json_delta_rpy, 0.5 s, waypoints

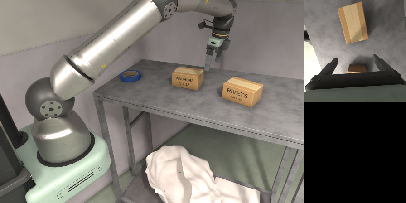R 696 -81 129, -4 15 -99, 99 16 -2, 110. Base. Camera -107 -545 487, 58 63 -51, 71 -70 -6

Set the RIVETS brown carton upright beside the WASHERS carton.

{"arm": {"position": {"x": 13.3, "y": -142.3, "z": -13.7}, "rotation": {"roll": -8.2, "pitch": -2.3, "yaw": -9.5}}, "base": {"forward": -0.1, "left": 0.0, "turn_left": 0.0}}
